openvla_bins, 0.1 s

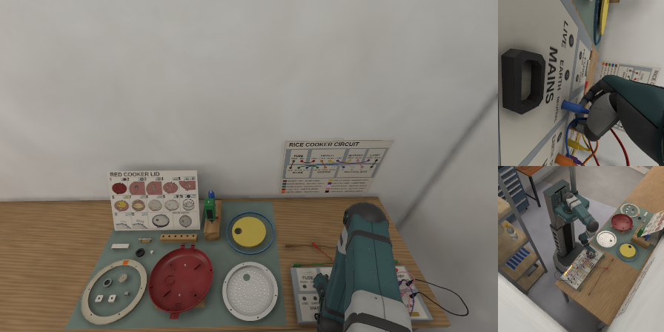R 328 469 917, 68 24 69, -46 -59 66, 0, tips 17 35 107, 18 56 109, 7 45 63. Base. Camera 998, 0 -75 -66

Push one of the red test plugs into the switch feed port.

128 128 128 128 128 128 0 128 128 128 128 128 128 128 128 128 128 128 128
